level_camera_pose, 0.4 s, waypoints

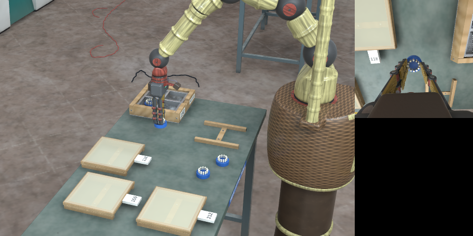R -75 1238 2101, 0 100 -1, 33 1 94, 39. Camera 1372, 0 51 86, 100 0 0
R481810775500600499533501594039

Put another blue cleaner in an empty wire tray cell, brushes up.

R478810813500600500533500594031
